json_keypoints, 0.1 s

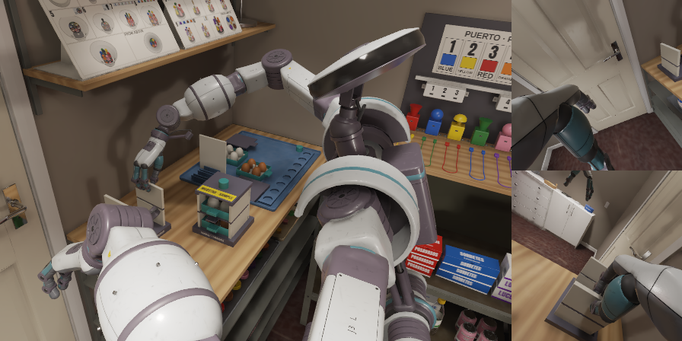R 761 -150 176, 3 11 -99, 25 96 12, 5, tips 22 45 153, 30 69 154, 6 70 154. L 548 417 304, 1 0 -100, -100 -1 -1, 119, tips 22 14 152, 30 -130 154, 6 -130 154. Base. Camera 99 837 931, 23 -83 -51, -95 -29 5
{"right": {"points": [756.8, -164.1, 295.0, 757.7, -162.1, 174.4, 763.8, -138.5, 177.3], "thumb": [21.5, 44.6, 152.7], "index": [29.5, 69.4, 154.2], "middle": [6.2, 69.7, 154.0]}, "left": {"points": [546.4, 416.8, 424.2, 478.1, 416.7, 303.5, 617.1, 417.5, 304.9], "thumb": [21.5, 13.6, 151.9], "index": [29.9, -129.6, 153.6], "middle": [5.8, -130.2, 154.5]}, "base": [0.0, 0.0, 0.000]}

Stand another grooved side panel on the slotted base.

{"right": {"points": [758.3, -163.5, 294.7, 759.2, -159.4, 174.4, 764.3, -140.1, 176.7], "thumb": [23.7, 65.3, 145.2], "index": [28.9, 56.6, 148.5], "middle": [6.5, 62.7, 150.8]}, "left": {"points": [545.9, 417.0, 424.3, 477.7, 416.8, 303.6, 616.6, 417.7, 305.0]}, "base": [-0.1, 0.1, 0.000]}
